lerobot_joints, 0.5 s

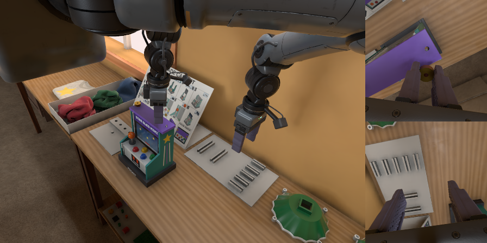R joints 93 55 -123 111 -61 -9 53, 404 -309 262, 0 0 -100, -100 0 0, 68. L joints 87 -5 -112 109 -70 -10 -19, 270 -57 278, -1 0 -100, -66 -75 0, 22. Torso joints 710. Base. Camera -122 -534 728, 58 55 -60, 71 -70 6
{"right_j1.pos": 93.3, "right_j2.pos": 55.0, "right_j3.pos": -122.9, "right_j4.pos": 111.2, "right_j5.pos": -60.8, "right_j6.pos": -8.7, "right_j7.pos": 53.4, "right_grip.pos": 72, "left_j1.pos": 86.7, "left_j2.pos": -4.7, "left_j3.pos": -111.9, "left_j4.pos": 109.1, "left_j5.pos": -70.4, "left_j6.pos": -9.6, "left_j7.pos": -18.7, "left_grip.pos": 23, "t1.pos": 710.0, "forward.pos": 0.0, "left.pos": 0.0, "turn_left.pos": 0.0}

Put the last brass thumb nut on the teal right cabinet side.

{"right_j1.pos": 93.3, "right_j2.pos": 55.0, "right_j3.pos": -122.9, "right_j4.pos": 111.1, "right_j5.pos": -60.7, "right_j6.pos": -8.7, "right_j7.pos": 53.4, "right_grip.pos": 72, "left_j1.pos": 85.5, "left_j2.pos": -6.3, "left_j3.pos": -112.9, "left_j4.pos": 102.3, "left_j5.pos": -68.7, "left_j6.pos": -8.9, "left_j7.pos": -23.6, "left_grip.pos": 0, "t1.pos": 710.1, "forward.pos": 0.0, "left.pos": 0.0, "turn_left.pos": 0.0}
